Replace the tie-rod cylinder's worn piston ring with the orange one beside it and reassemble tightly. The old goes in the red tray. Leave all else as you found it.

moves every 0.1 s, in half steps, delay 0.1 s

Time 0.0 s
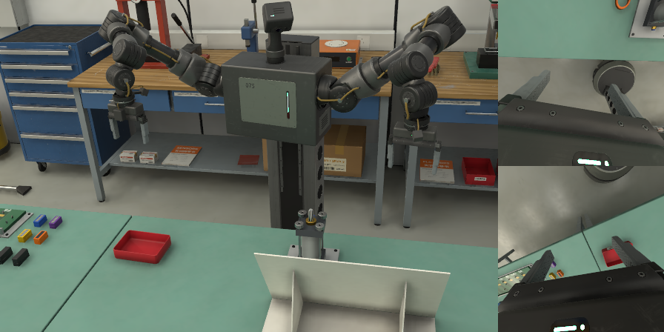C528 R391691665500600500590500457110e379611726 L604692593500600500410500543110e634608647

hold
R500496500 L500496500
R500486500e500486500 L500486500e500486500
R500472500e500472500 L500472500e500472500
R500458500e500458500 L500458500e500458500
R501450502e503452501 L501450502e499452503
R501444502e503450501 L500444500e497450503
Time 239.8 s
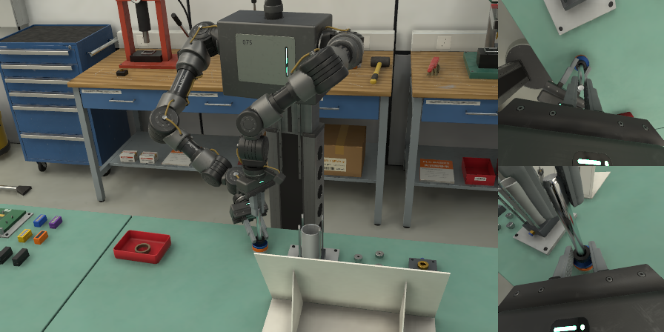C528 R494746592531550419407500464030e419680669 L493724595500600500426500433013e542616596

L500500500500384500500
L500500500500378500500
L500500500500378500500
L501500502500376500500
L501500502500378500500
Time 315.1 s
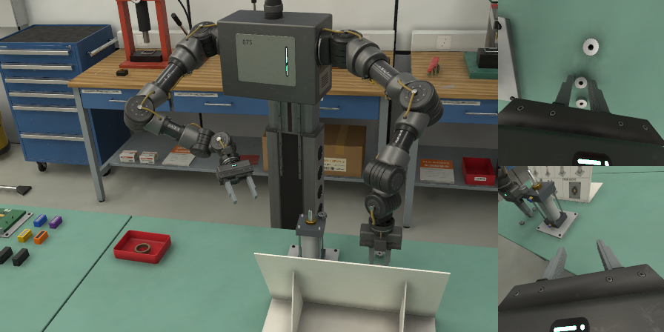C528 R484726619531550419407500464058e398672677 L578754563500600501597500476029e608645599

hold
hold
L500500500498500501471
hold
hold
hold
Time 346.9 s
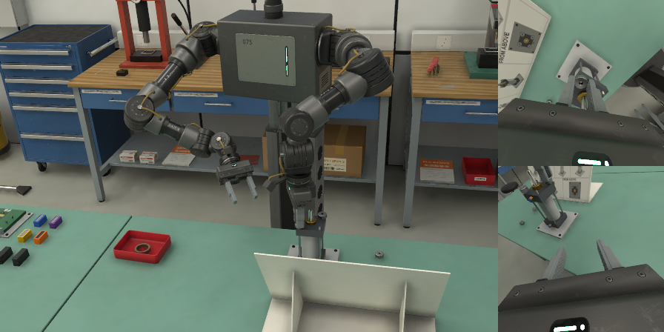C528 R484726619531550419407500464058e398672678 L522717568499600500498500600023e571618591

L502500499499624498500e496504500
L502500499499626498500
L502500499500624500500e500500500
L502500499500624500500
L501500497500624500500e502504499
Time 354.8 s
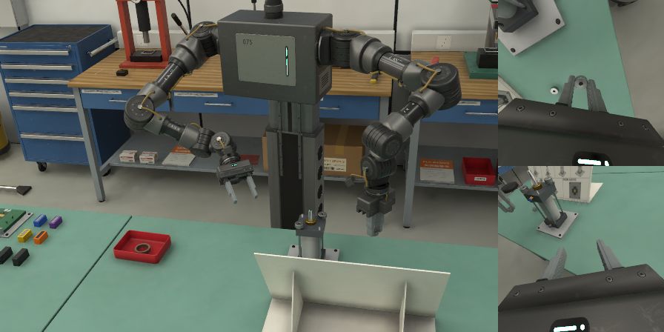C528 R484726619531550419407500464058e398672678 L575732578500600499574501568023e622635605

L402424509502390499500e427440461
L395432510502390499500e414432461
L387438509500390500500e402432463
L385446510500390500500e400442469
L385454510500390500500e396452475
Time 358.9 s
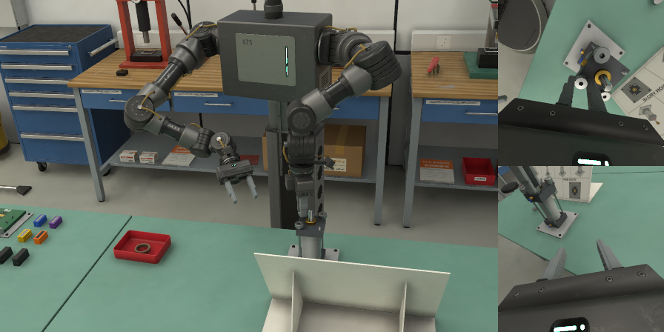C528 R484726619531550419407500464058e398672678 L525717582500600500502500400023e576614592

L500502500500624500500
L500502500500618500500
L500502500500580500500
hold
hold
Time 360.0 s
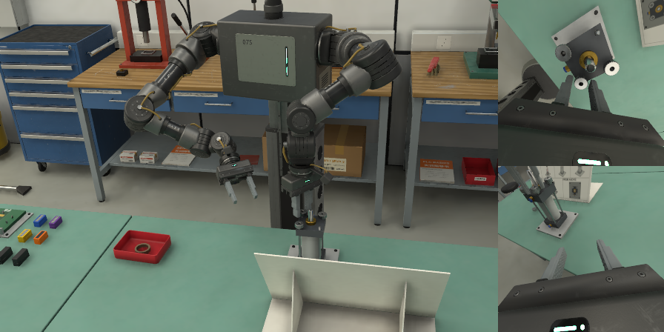C528 R484726619531550419407500464058e398672678 L525717582500600500418500443028e576614592

hold
L500498500500492500500
L500498500500454500500
L500496500500410500500
L500498500500382500500
L502498499499376498500
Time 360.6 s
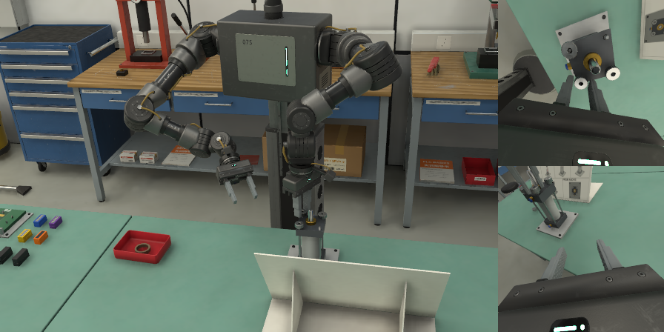C528 R484726619531550419407500464058e398672678 L525717582500600500437500422028e577615592

L500500500499376498500
L500500500498374501500e508516499
L500500500498374501500
L500500500500376500500
L500500500500376500500
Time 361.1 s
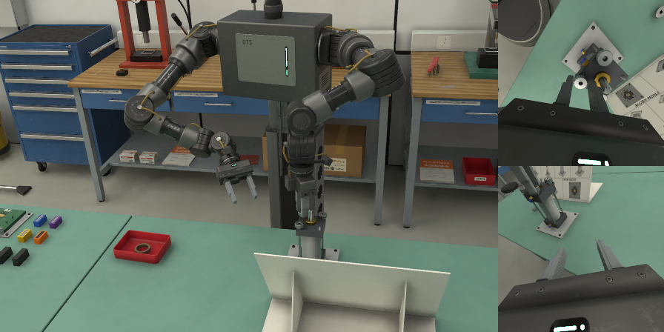C528 R484726619531550419407500464058e398672678 L525717581500600499535500406028e579619591

L501500502500376500500
L500500500500376500500e506514499
L500500500500376500500e500500500
L500500500500376500500e494494501
L498498501500374500500
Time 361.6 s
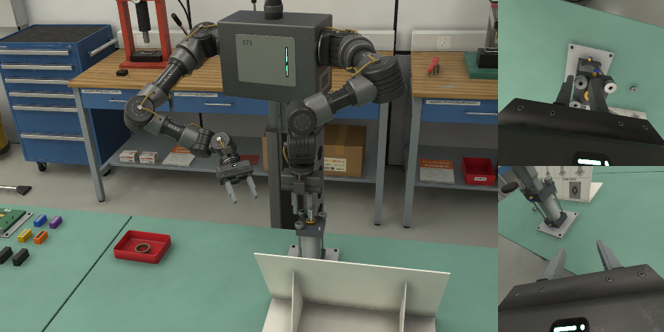C528 R484726619531550419407500464058e398672678 L526717581500600500599500483028e580623591

L499500503500374500500e500498500
L500500500500376500500e500496500
L500498500500376500500
L500500500500376500500e502506499
L501502502500374500500e500500500
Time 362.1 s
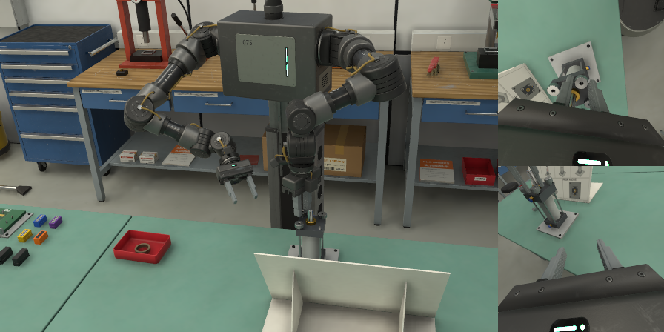C528 R484726619531550419407500464058e398672678 L525716581500600500565500576028e580623591

L500500500500376500500
L500498500500376500500e500502500
L500498500500376500500e500494500
L500500500500376500500
L501500502500384500500e500502500
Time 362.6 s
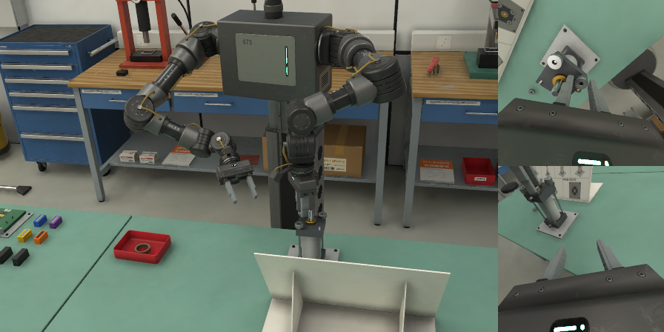C528 R484726619531550419407500464058e398672678 L525717581500600500466500594028e580623591

L500500500500420500500
hold
hold
L501500502500500500471
hold
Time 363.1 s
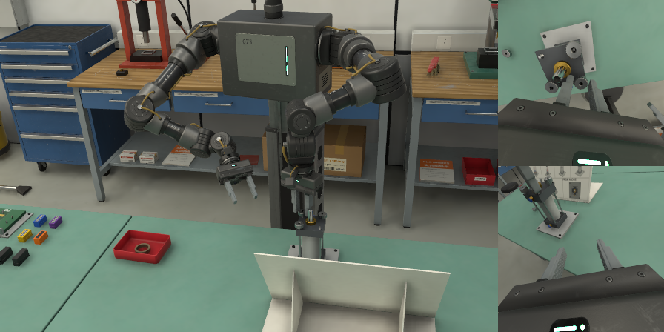C528 R484726619531550419407500464058e398672678 L525717581500600500421500562028e580624591

hold
hold
L500500500500508500500
L500500500500546500500
L500500500500590500500
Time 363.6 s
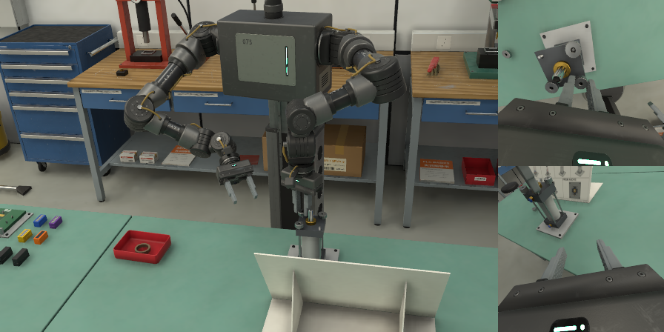C528 R484726619531550419407500464058e398672678 L525717581500600500424500565023e580624591

L500500500500618500500
L500500500502622499500e494482501
L500500500502624499500
L500500500500624500500e490476502
L500500500500624500500
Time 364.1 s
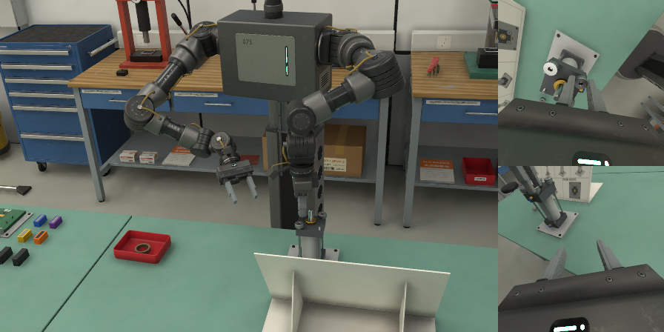C528 R484726619531550419407500464058e398672678 L525717582500600500510500599023e579621591

L500500500500624500500
L502500499500626500500e490480502
L502500499500626500500
L500500500500626500500
L500500500500624500500e498494501
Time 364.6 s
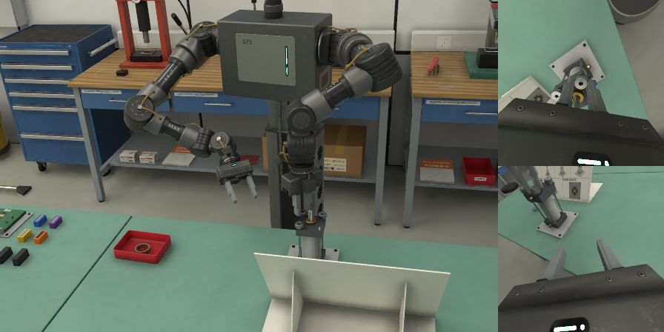C528 R484726619531550419407500464058e398672678 L525717582500600500591500541023e577616591

L499500498500624500500
L499500498500624500500
L499500498500626500500e502504499
L499500498498624501500
L499500498500624500500
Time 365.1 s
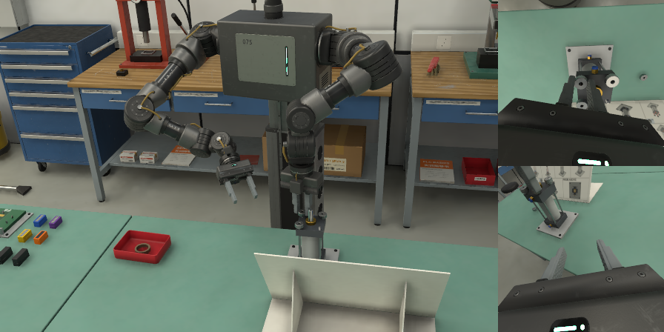C528 R484726619531550419407500464058e398672678 L525717582500600500582500442023e576614592

L499500498500624500500e500500500
L499500498500624500500
L499500498498624501500e506506499
L500500500500624500500
L500500500500624500500
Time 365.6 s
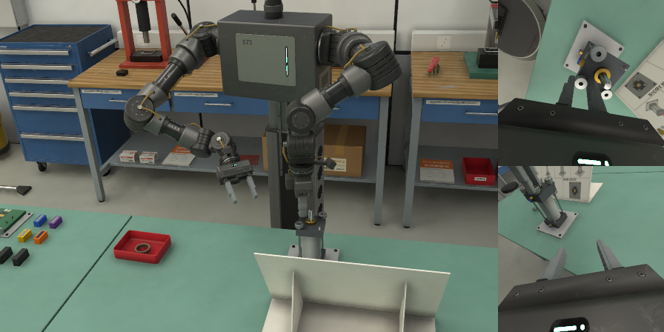C528 R484726619531550419407500464058e398672678 L526717582500600500492500400023e576614592

L500500500500626500500e500500500
L500500500500618500500
L500500500500578500500
L500500500500534500500
hold
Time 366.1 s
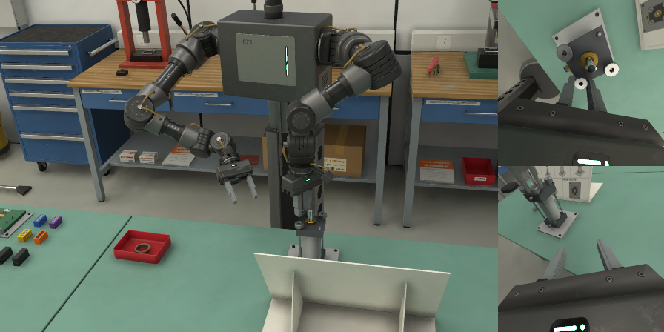C528 R484726619531550419407500464058e398672678 L525717581500600500419500441023e576614592

hold
L500500500500500500510
L500500500500500500506
hold
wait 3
L498500501500492500500
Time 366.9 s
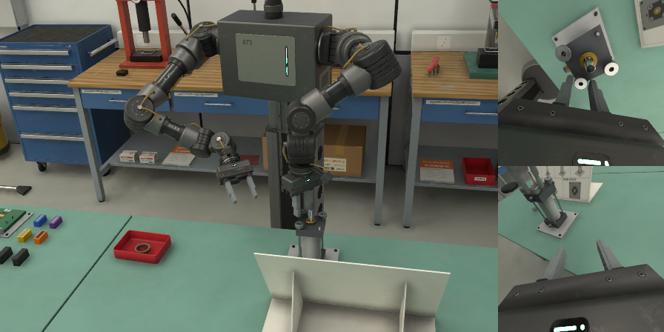C528 R484726619531550419407500464058e398672678 L525717581500600500418500442029e576614592

L498498501500454500500
L500498500500410500500
L502498499500384500500
L501500502500376500500
L501500502500376500500
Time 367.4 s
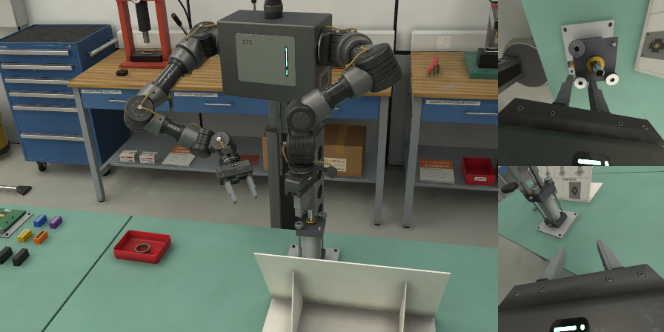C528 R484726619531550419407500464058e398672678 L525717581500600500455500411029e577616591

L500500500500374500500
L500500500498374501500
L500500500500376500500
L501500502500378500500e506514499
L500500500500376500500
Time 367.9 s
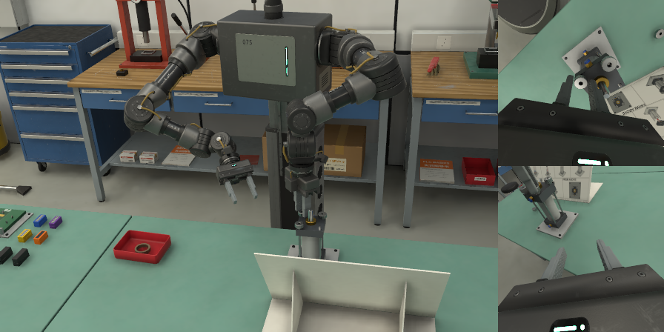C528 R484726619531550419407500464058e398672678 L525717582500600500554500416029e580622591

L498500501500376500500e500502500
L500500500500376500500e500496500
L500498500500376500500
L500500500500374500500e502504499
L500500500500374500500e494496501
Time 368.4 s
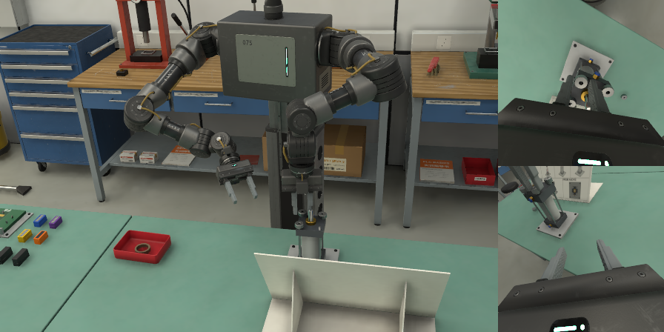C528 R484726619531550419407500464058e398672678 L525717581500600500600500504029e580623591

L500500500499376498500
L501500502500376500500e498506501
L500500500500376500500e500496500
L500500500500376500500
L500500500500376500500
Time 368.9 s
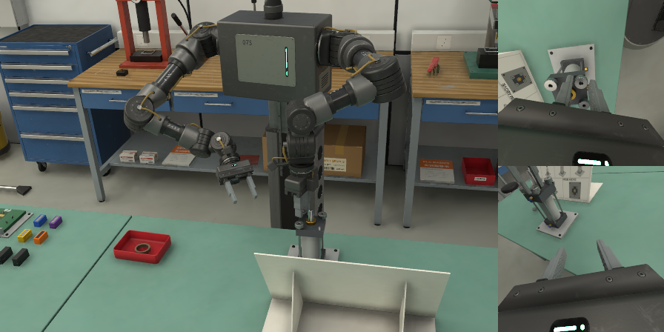C528 R484726619531550419407500464058e398672678 L525717581500600500547500588029e580623591

L501500502500376500500e500500500
L500498500500376500500e500492500
L498498501500376500500
L498500501500376500500e502508499
L500500500500374500500e500496500
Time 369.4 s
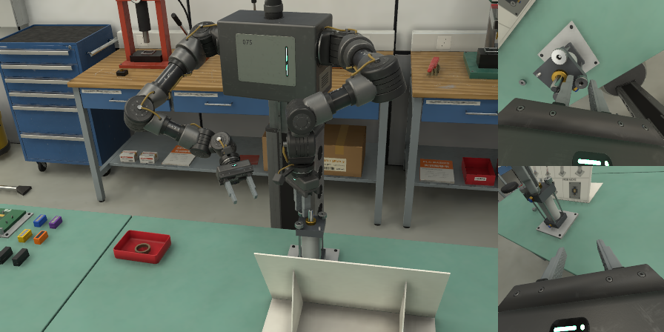C528 R484726619531550419407500464058e398672678 L525717581500600500448500585029e580623591

L500500500500382500500
L501500502500422500500
L500500500500466500500
hold
L500500500500500500471
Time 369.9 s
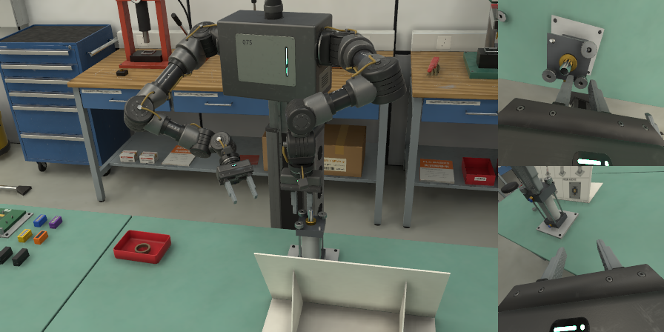C528 R484726619531550419407500464058e398672678 L525717581500600500403500525029e580624591

hold
hold
hold
L501498502500508500500
L501500502501546502500e496488502
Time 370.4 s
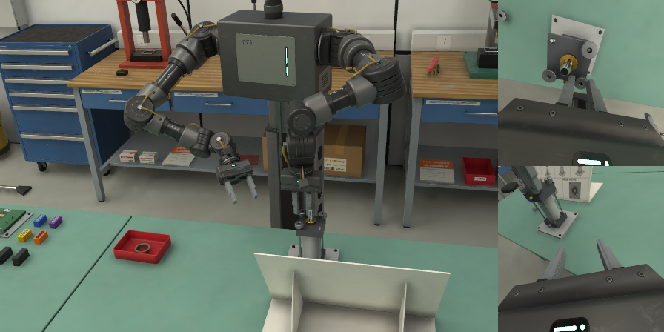C528 R484726619531550419407500464058e398672678 L525717581500600500403500525023e580624591

L501500502501590502500
L501500502500618500500
L500500500500624500500
L500500500500624500500e492478501
L500500500500624500500
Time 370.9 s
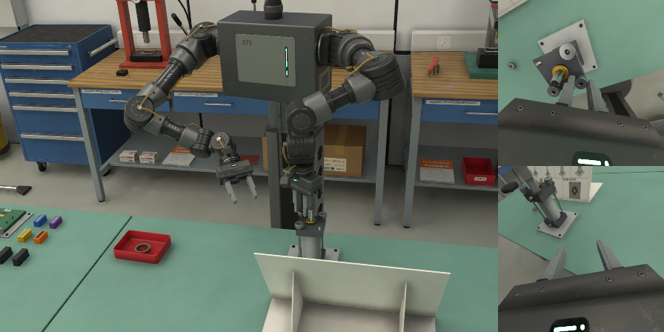C528 R484726619531550419407500464058e398672678 L525717581500600500442500581023e579621591

L500500500500624500500
L502500499500626500500
L502500499500624500500e490478502
L502500499500624500500
L502500499499624498500
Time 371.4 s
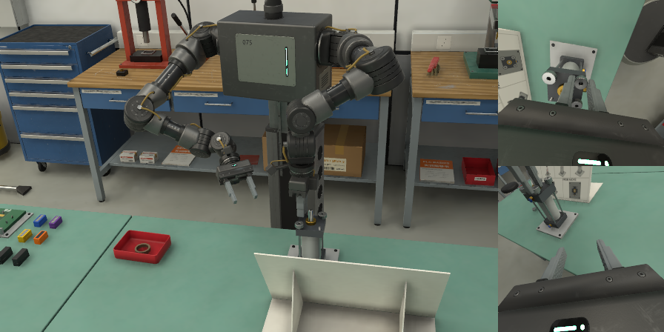C528 R484726619531550419407500464058e398672678 L525717582500600500540500591023e578617591

L502500499499626498500e498494501
L502500499500624500500
L501500497500624500500e500502500
L499500498500624500500e502504499
L499500498500626500500
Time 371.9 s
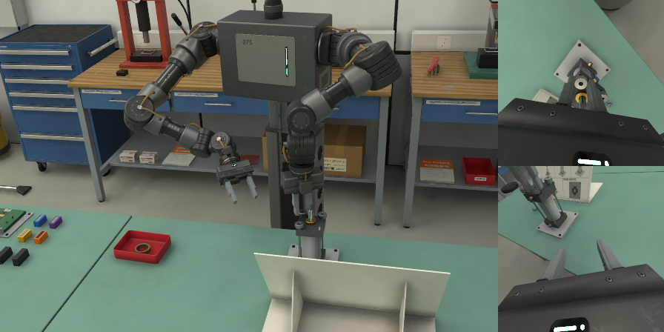C528 R484726619531550419407500464058e398672678 L525717582500600500599500512023e576614592

L499500498500626500500e500498500
L499500498500626500500
L499500498498622501500
L499500498498624501500e506504499
L499500498500626500500
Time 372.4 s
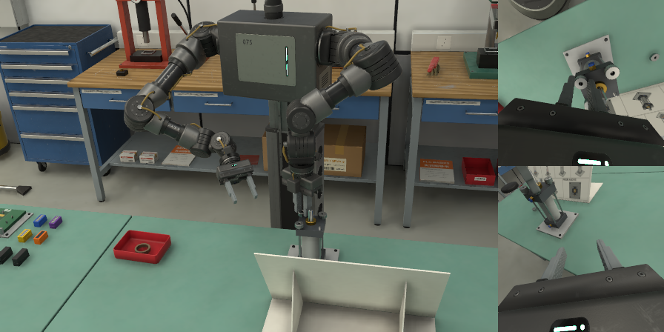C528 R484726619531550419407500464058e398672678 L526717582500600500560500420023e576614592

L499498498500626500500
L499500498500624500500e502502499
L498500501500624500500
L498500501500624500500e502506499
L498500501500618500500
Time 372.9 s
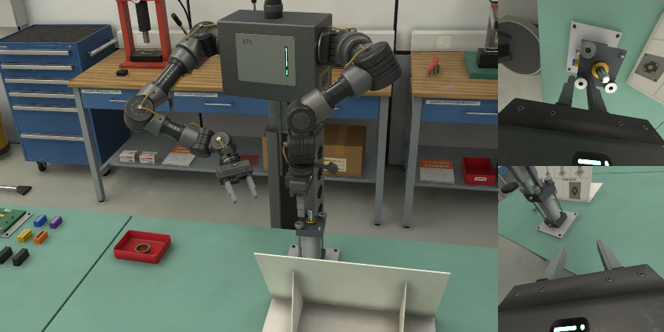C528 R484726619531550419407500464058e398672678 L526717581500600500462500408023e576615592

L498500501500578500500e506504499
L498500501500536500500
hold
hold
L498498501500500500510
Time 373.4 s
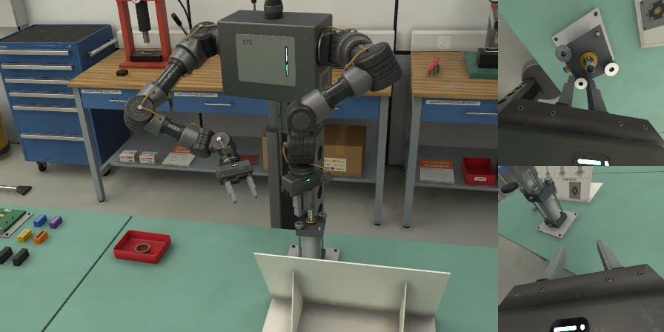C528 R484726619531550419407500464058e398672678 L525717581500600500418500442023e576615591

L498498501500500500505
hold
L501500502
L503500501500492500500
L502500499500454500500
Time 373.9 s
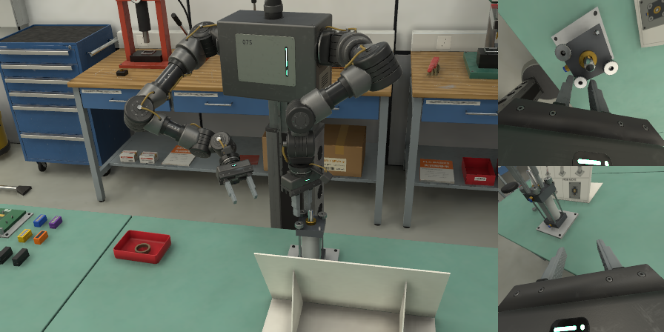C528 R484726619531550419407500464058e398672678 L525717582500600500418500442028e576615592

L500498500500410500500
L500500500500382500500
L500500500500376500500
L500500500500374500500e510518498
L500500500500376500500
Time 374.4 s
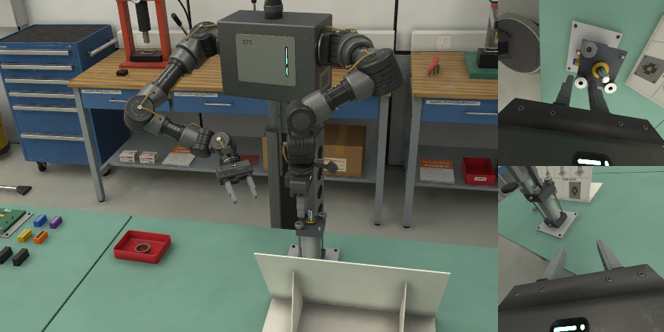C528 R484726619531550419407500464058e398672678 L525717582500600500484500401028e578619591

L500500500498376501500
L500500500500376500500e506516499
L500498500500376500500
L500500500500376500500
L500500500500374500500e500500500
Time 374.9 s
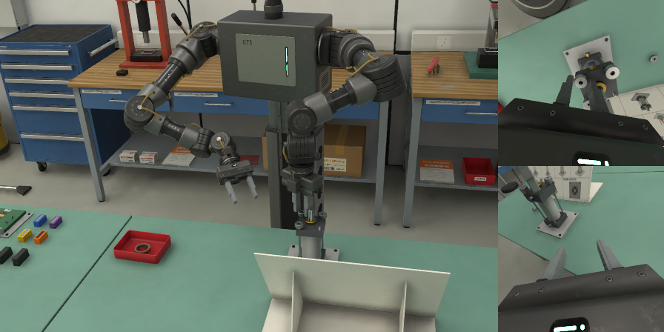C528 R484726619531550419407500464058e398672678 L525717581500600500577500436028e580623591

L500500500500374500500
L501498502500376500500e500498500
L501500502500376500500e498494501
L500500500500378500500
L500500500500376500500e500504500
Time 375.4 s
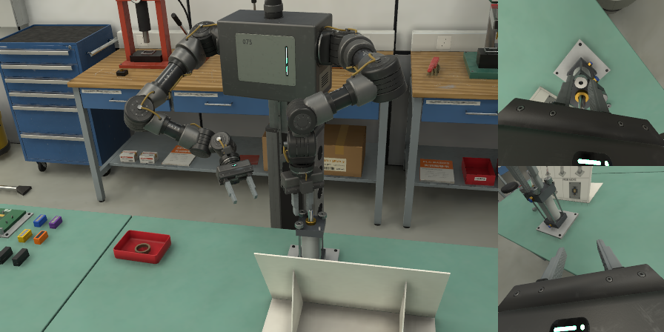C528 R484726619531550419407500464058e398672678 L526717581500600500594500535028e580623591

L500498500500376500500e500500500
L500500500500374500500e494494501
L500500500500376500500
L498500501500374500500e496500500
L500500500502374499500e496496500
